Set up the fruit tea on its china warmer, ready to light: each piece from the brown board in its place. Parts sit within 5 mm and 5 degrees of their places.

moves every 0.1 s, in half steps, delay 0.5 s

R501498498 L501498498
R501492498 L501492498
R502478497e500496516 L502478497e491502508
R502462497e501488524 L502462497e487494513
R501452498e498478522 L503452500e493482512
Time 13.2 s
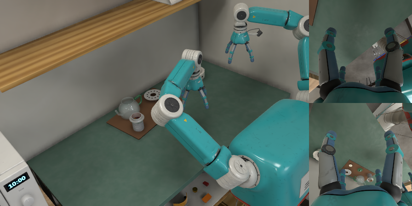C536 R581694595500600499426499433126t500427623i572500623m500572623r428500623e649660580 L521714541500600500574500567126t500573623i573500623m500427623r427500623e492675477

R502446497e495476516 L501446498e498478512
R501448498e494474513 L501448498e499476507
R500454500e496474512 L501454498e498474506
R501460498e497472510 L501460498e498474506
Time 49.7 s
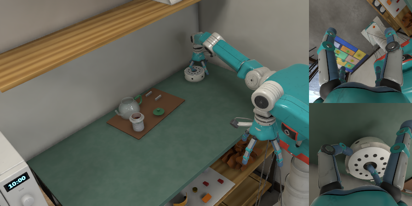C536 R541766694500600500411500455049t500469611i595500610m500531612r404500609e557691626 L565691435500600500445500584126t500573623i573500623m500427623r427500623e619664394

R433464443500510500500t500479511m500523510e516440487
R420470436500512500500t500472507m500527504e507456485
R413474430501512498500t500476502m500521501
R413476430500512500500t500484500
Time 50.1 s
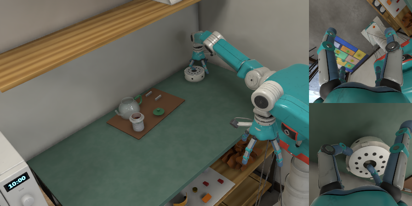C536 R541763693500600500411500454049t500469611i595500610m500531612r405500609e557688626 L565691435500600500445500584126t500573623i573500623m500427623r427500623e619664394

R416478433499512502500
R417480434499512502500
R418480432500512500500
R417480431500512500500
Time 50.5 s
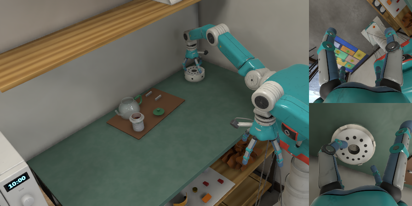C536 R528755683500600500408500461090t500450623i595500610m500553623r405500609e561676623 L565691435500600500445500584126t500573623i573500623m500427623r427500623e619664394

R416478433499512502500
R417480434499512502500
R417480434499512502500
R418480432500512500500
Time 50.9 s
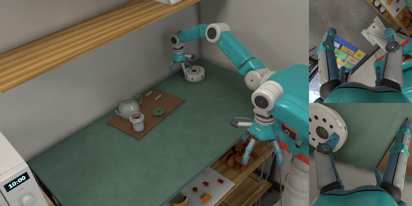C536 R509750667500600500405500469118t500434623i595500610m500566623r405500609e559673621 L565691435500600500445500584126t500573623i573500623m500427623r427500623e619664394

R422482435500512500500
R427486441502510501500e433548456
R441494453502508501500
R461498466502506501500
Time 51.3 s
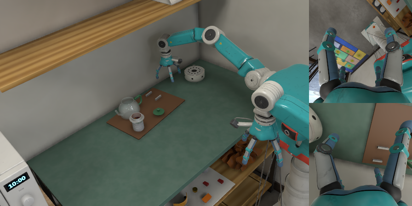C536 R490746652500600500403500478119t500434623i595500610m500566623r405500609e554679620 L565691435500600500445500584126t500573623i573500623m500427623r427500623e619664394

R481502482
R494500495
hold
hold
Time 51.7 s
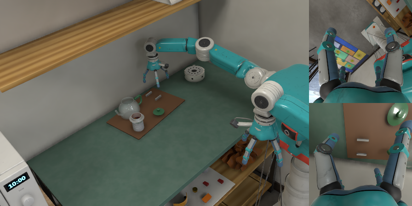C536 R473743638500600500401500486119t500434623i595500610m500566623r405500609e541692615 L565691435500600500445500584126t500573623i573500623m500427623r427500623e619664394

hold
hold
R500498503
R502498504
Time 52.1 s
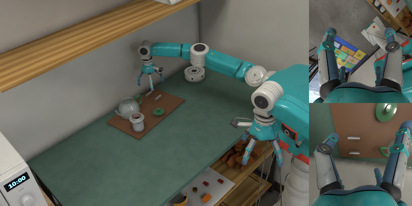C536 R467743633500600500401500489119t500434623i595500610m500566623r405500609e535695609 L565691435500600500445500584126t500573623i573500623m500427623r427500623e619664394

hold
hold
hold
B504500501
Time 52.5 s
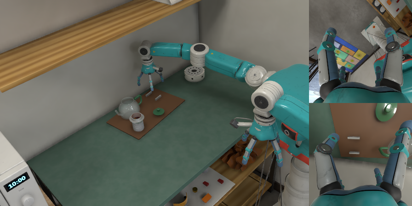C536 R467743633500600500401500489119t500434623i595500610m500566623r405500609e535695609 L565691435500600500445500584126t500573623i573500623m500427623r427500623e619664394

B516500506
B531500512
B542501518
B547501521
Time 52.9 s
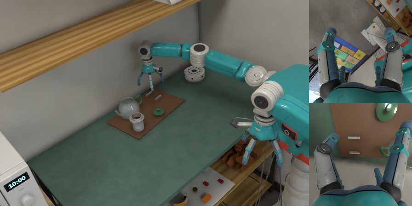C536 R467743633500600500401500489119t500434623i595500610m500566623r405500609e535695609 L565691435500600500445500584126t500573623i573500623m500427623r427500623e619664394

B547501519
B539501513
B526502506
hold
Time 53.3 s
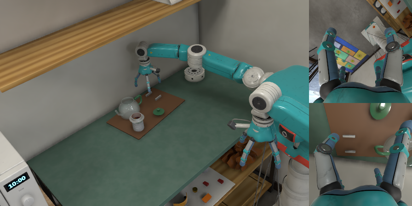C536 R460743628499600500401499488119t500434623i595500610m500566623r405500609e528695604 L561690431499600500444500583126t500573623i573500623m500427623r427500623e614664389

hold
hold
hold
hold
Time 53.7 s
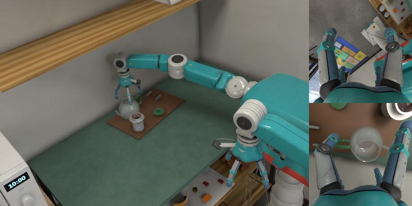C536 R435743605500600501402500482119t500434623i595500610m500566623r405500609e506695586 L547691414500600501439500579126t500573623i573500623m500427623r427500623e605664378

hold
hold
hold
hold
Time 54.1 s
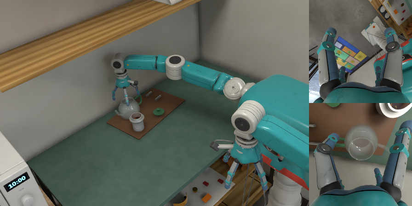C536 R434743604499600500402500482119t500434623i595500610m500566623r405500609e503695584 L546691414499600500439500579126t500573623i573500623m500427623r427500623e603664376

R498498499
B500500500
R503496502
hold
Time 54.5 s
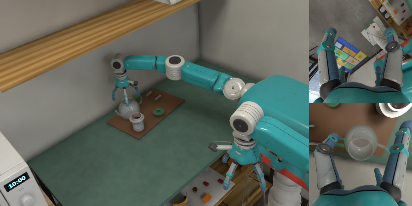C536 R434743604500600500402500482119t500434623i595500610m500566623r405500609e503695585 L546691414500600500439500580126t500573623i573500623m500427623r427500623e602664376

R502498501
hold
hold
Rr499500499
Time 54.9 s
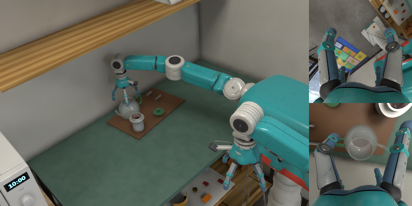C536 R434743604500600500402500482119t500434623i595500610m500566623r405500609e503695584 L546691413500600500439500580126t500573623i573500623m500427623r427500623e602664376

Rt500499500i498500501m500502500r503500502
Rt500497500i490500507m500504500r511500508
Rt500495500i482500511m500506500r518500511
Rt500495500i482500510r518500510
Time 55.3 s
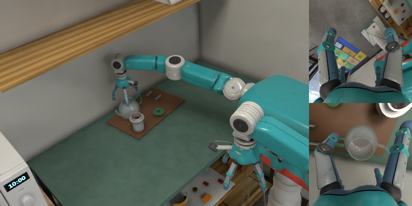C536 R434743604500600500402500482119t500434623i595500610m500566623r405500609e503695585 L546691413500600500439500580126t500573623i573500623m500427623r427500623e602664376

Ri488500505r511500505
hold
Ri500500499
hold
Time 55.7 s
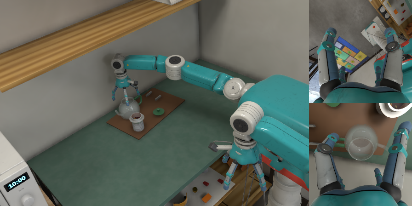C536 R434743604500600500402500482122t500432623i591500613m500568623r409500613e504695585 L546691413500600500439500580126t500573623i573500623m500427623r427500623e602664376

R503502500r499500499
R504518495
R505538494
R502556497
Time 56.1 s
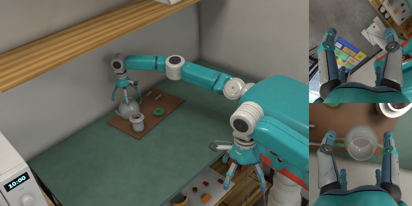C536 R434743604500600500402500482126t500427623i571500625m500572623r428500625e504695585 L546691413500600500439500580126t500573623i573500623m500427623r427500623e602664376

R503564500
R503560500
R502548501
R500530500
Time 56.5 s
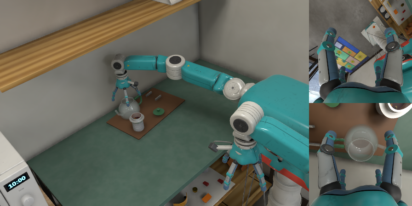C536 R434745604500600500402500482126t500428623i573500623m500572623r427500623e504695586 L546691413500600500439500580126t500573623i573500623m500427623r427500623e602664376

R500518500
R502506501
hold
hold
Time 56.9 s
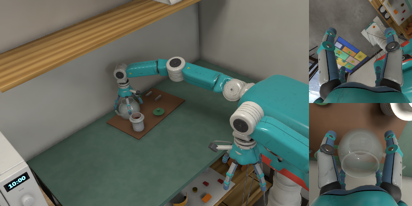C536 R435758603500600500402500482126t500428623i573500623m500572623r427500623e505700588 L546691413500600500439500580126t500573623i573500623m500427623r427500623e602664376

Rt500507500i494500500m500493500r506500500
Rt500513500i488500500m500487500r513500500
Rt500512500m500488500
Rt500510500i490500499m500491500r510500500
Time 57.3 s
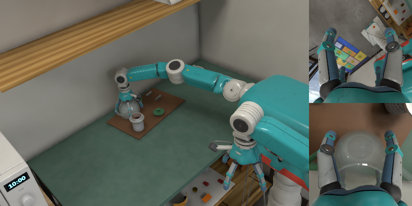C536 R434764603500600500402500482126t500428623i573500623m500572623r427500623e505702587 L546691413500600500439500580126t500573623i573500623m500427623r427500623e602664376

Rt500499501i499500501m500497501r502500501
Rt500508503i483500503m500481503r517500503
Rt500519503i468500502m500466501r532500501
Rt500526502i460500499m500459498r540500498
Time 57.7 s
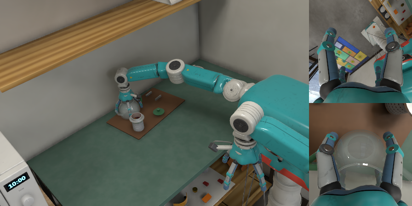C536 R434763603500600500402500482119t500434623i567500624m500566623r433500623e505702587 L546691413500600500439500580126t500573623i573500623m500427623r427500623e602664376

hold
hold
R502478501
R506458505
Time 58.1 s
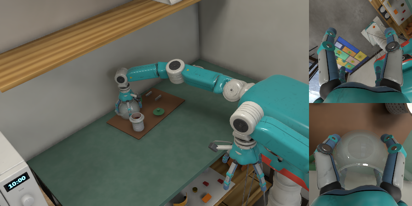C536 R434763603500600500402500482113t500436623i564500624m500563623r437500623e505702587 L546691413500600500439500580126t500573623i573500623m500427623r427500623e602664376

R527446527500502500500
R552450550
R569460568499502502500
R577472574499504502500
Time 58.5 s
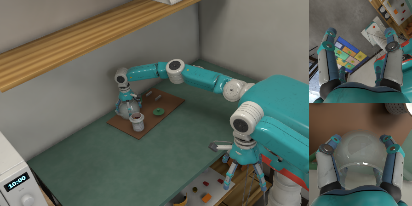C536 R434763603500600500402500482110t500437624i562500624m500561624r438500624e505702587 L546691413500600500439500580126t500573623i573500623m500427623r427500623e602664376

R580480577
R579482574500502500500
R579484574500504500500
R578484575
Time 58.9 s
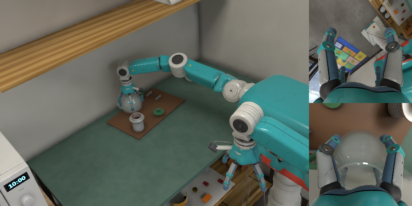C536 R440754609500600500402500483110t500437624i562500624m500561624r439500624e511694593 L545691413500600500439500580126t500573623i573500623m500427623r427500623e602664376

R578484575498502499500
R579484574498504499500
R579486574
R578486575501502498500
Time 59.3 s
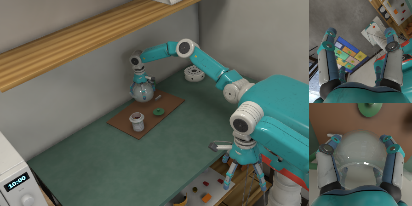C536 R457751625500600500401500485110t500437624i562500624m500561624r439500624e522678597 L545691413500600500439500580126t500573623i573500623m500427623r427500623e602664376

R577486574501504498500
R576488571
R572490567500502500500
R565494560501502498500
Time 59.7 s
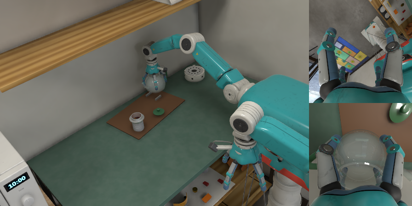C536 R474748642500600499401500488110t500437624i562500624m500561624r439500624e526671597 L546691413500600500439500580126t500573623i573500623m500427623r427500623e602664376

R546502542501502498500
R527504527t500524501i461499498r539499498
R513502513i461499498r539499498
Ri461499498r539499498
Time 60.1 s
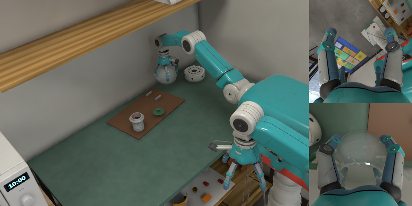C536 R491746658500600500400500490110t500437624i562500624m500561624r439500624e528673599 L546691414500600500439500580126t500573623i573500623m500427623r427500623e602664376

Ri461499498r539499498
Ri461499498r539499498
R502496501i461498498r539498498
Ri461498498r539498498
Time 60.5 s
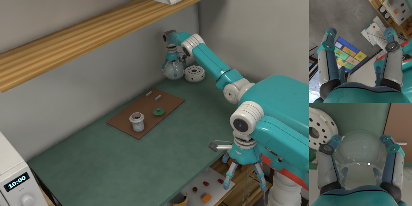C536 R502747668500600500400500491110t500437624i562500624m500561624r439500624e527679602 L546691414500600500439500580126t500573623i573500623m500427623r427500623e602664376

Ri461498498r539498498 B496500499
Rt500523501i461498498r539498498 B484500496
Ri461498498r539498498 B469500492
Ri461498498r539498498 B458500490
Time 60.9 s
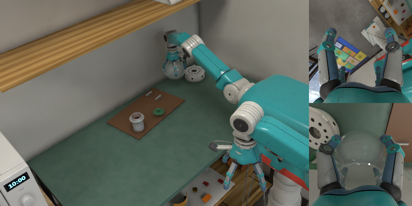C536 R502747668500600500400500492110t500437624i562500624m500561624r439500624e527679602 L546691413500600500439500580126t500573623i573500623m500427623r427500623e602664376

Ri461498498r539498498 B454500488
Ri461498498r539498498 B456500487
Ri461498498r539498498 B466499489
Ri461498498r539498498 B481499493
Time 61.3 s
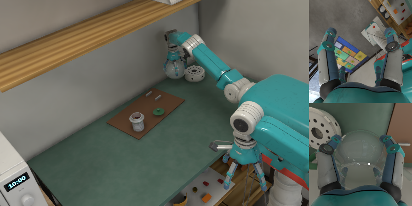C536 R505747670501600501400501492110t500437624i562500624m500561624r439500624e531680605 L546692415500600501440500580126t500573623i573500623m500427623r427500623e604664378

Ri461498498r539498498
Ri461498498r539498498
Ri461498498r539498498
Ri461498498r539498498
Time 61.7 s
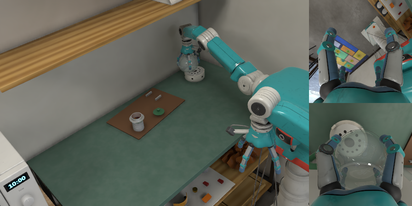C536 R527747686500600500400500495110t500437624i562500624m500561624r439500624e549680618 L562691429500600500442500582126t500573623i573500623m500427623r427500623e617664390

Ri461498498r539498498
Ri461498498r539498498
Ri461498498r539498498
Ri461497498r539498498
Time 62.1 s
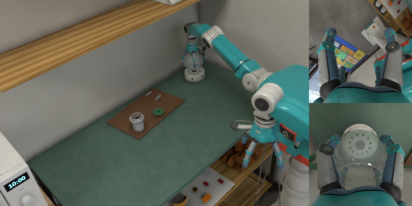C536 R532747689500600500400500496110t500437624i562500624m500561624r439500624e555680622 L564691432500600500443500582126t500573623i573500623m500427623r427500623e619664393

Ri461497498r539497498
Ri460497498r539497498
Ri460497498r539497498
Ri460497498r539497498
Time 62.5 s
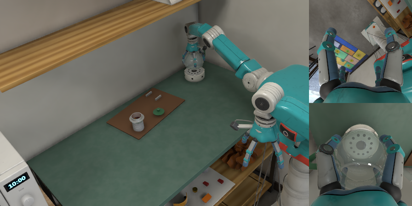C536 R533747690500600500400500496110t500437624i562500624m500561624r439500624e555680622 L564691433500600500443500582126t500573623i573500623m500427623r427500623e619664393

Ri460497498r539497498
Ri460497498r539497498
Ri460497498r539497498
Ri460497498r539497498
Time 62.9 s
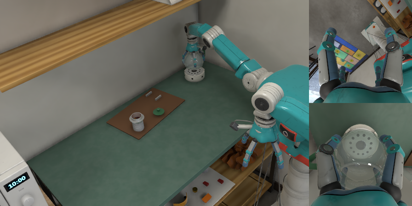C536 R533747689500600500400500496110t500437624i562500624m500561624r439500624e555680622 L564691433500600500443500582126t500573623i573500623m500427623r427500623e619664393

Ri460497498r540497498
Ri460497498r540497498
Ri460497498r540497498
Ri460497498r539497498
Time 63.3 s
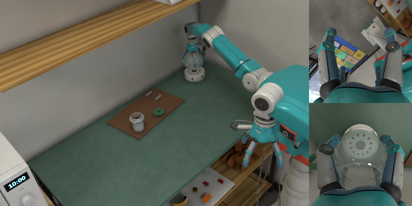C536 R533747689500600500400500496110t500437624i562500624m500561624r439500624e555680622 L564691433500600500443500582126t500573623i573500623m500427623r427500623e619664393

Ri460497498r539497498
R501496498t500522501i460497498r540497498
Ri460497498r540497498
Ri460497498r540497498
Ri460497498r540497498
Ri460496498r540496497
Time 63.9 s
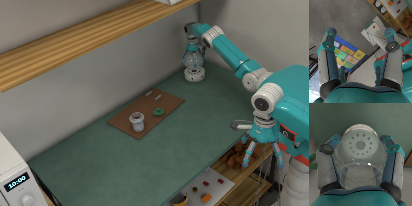C536 R533747689500600500400500496110t500437624i562500624m500561624r439500624e555680622 L564691433500600500443500582126t500573623i573500623m500427623r427500623e619664393

R502498501i460496498r540496497
R503510500i460496498m501460497r540496497
R503520500i460496498m501460497r540496498
R500522500i460496498m501460497r540496497
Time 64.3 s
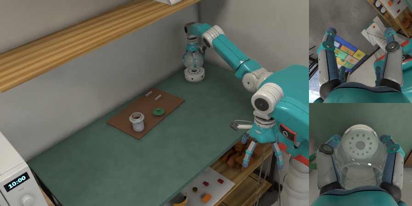C536 R533747689500600500400500496110t500437624i562500624m500561624r439500624e555679622 L564691433500600500443500582126t500573623i573500623m500427623r427500623e619664393

R502516501i460496498m501460497r540496497
R503510500i460496498m501460497r540496497
R500506500i460496498m501460497r540496497
R500500500i460496498m501460497r540496497
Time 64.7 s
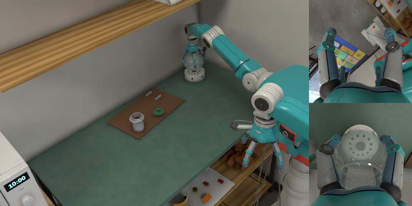C536 R533749689500600500400500496110t500437624i562500624m500561624r439500624e555680622 L564691433500600500443500582126t500573623i573500623m500427623r427500623e619664393

Ri460496498m501460497r540496497
Ri460496498m501460497r540496497
Ri460496498m501460497r540496497
R500500500t500515501i471497501m501472500r528497500
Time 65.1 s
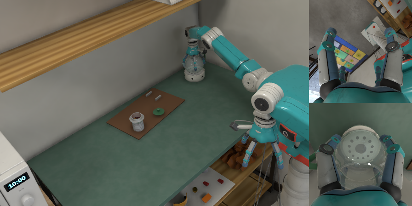C536 R533753689500600500400500496110t500437624i562500624m500561624r439500624e554681622 L564691433500600500443500582126t500573623i573500623m500427623r427500623e619664393

Rt500504500i492499501m500492501r508499501
Rt500499500i501500500m500501500r499500500
Rt500498500i502500500m500502500r498500500
Rt500497501i503500501m500503501r497500501
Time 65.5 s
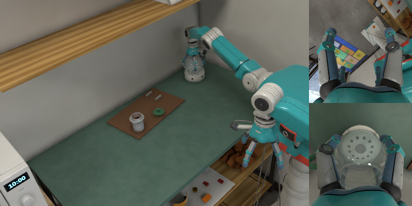C536 R533754689500600500400500496110t500437624i562500624m500561624r439500624e554682622 L564691433500600500443500582126t500573623i573500623m500427623r427500623e619664393

Rt500496501i504500501m500504501r496500501
Rt500493500i506500500m500508500r493500500
Rt500494499i505500499r494500499
Ri504500499
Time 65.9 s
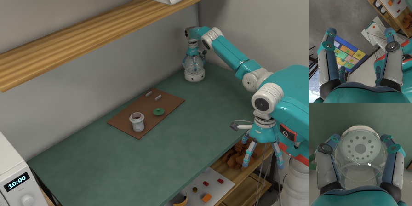C536 R533754689500600500400500496114t500436624i564500624m500563623r437500623e554682622 L564691433500600500443500582126t500573623i573500623m500427623r427500623e619664393

hold
Rm500501500r499500500
Rr499500500
hold
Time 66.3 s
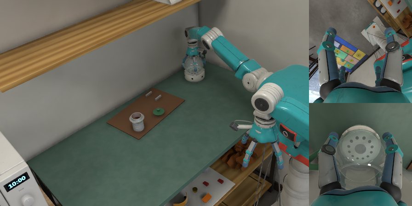C536 R533754689500600500400500496126t500429624i570500624m500569624r431500624e554682622 L564691433500600500443500582126t500573623i573500623m500427623r427500623e619664393

hold
R502474501
R500448500
R498422496
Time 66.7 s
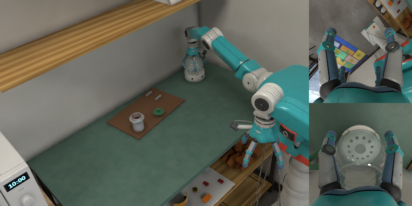C536 R533754689500600500400500496126t500427623i573500623m500573623r428500623e554682622 L564691433500600500443500582126t500573623i573500623m500427623r427500623e619664393

R497412495500498500500
R498440496
Re510492503
hold
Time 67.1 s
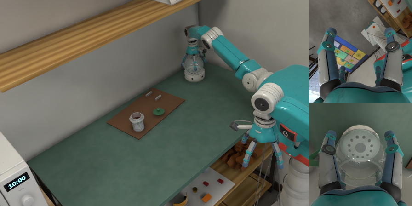C536 R533750689500600500400500496126t500427623i573500623m500573623r427500623e554681622 L564691433500600500443500582126t500573623i573500623m500427623r427500623e619664393

R499498502e512500507
R502496501e515498507
Re515498507
hold
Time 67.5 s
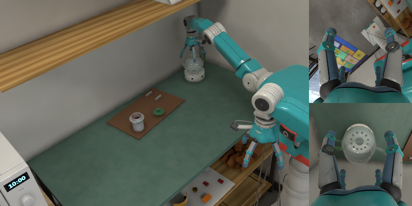C536 R532736688500600500400500495126t500427623i573500623m500573623r427500623e556675621 L564691432500600500443500582126t500573623i573500623m500427623r427500623e619664393

Re513500506
hold
Re517502508
R502498501e520504511
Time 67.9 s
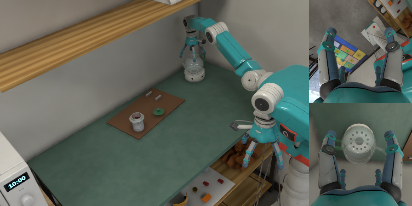C536 R532736688500600500400500495126t500427623i573500623m500573623r427500623e559674622 L564691432500600500443500582126t500573623i573500623m500427623r427500623e619664393

Re518504509
hold
Re515506507
hold
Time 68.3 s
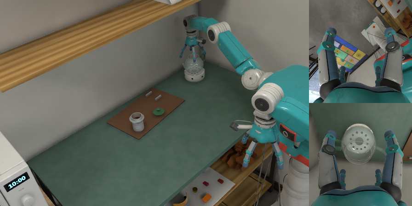C536 R532736688500600500400500495126t500427623i573500623m500573623r427500623e561674623 L564691432500600500443500582126t500573623i573500623m500427623r427500623e619664393

Re518508509
R500496497t500504500i497500500m500496500r503500500
R474484474t500512500i488500500m500488500r512500500e514486498
R446468446500496500500r512500500e509470489
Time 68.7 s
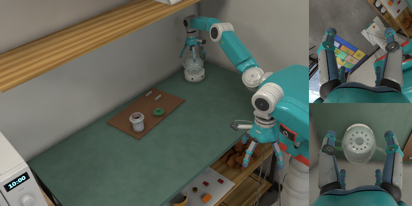C536 R532737688500600500400500495126t500427623i573500623m500573623r427500623e565675625 L564691433500600500443500582126t500573623i573500623m500427623r427500623e619664393

R429474428500494500500t500510499i490500499m500490499r511500499
R427492421500494500500t500507499i490500499m500490499r511500499
R426504420499492502500t500506500i489500500m500489500r511500500
R427506421499492502500t500505500i488500500m500488500r512500500
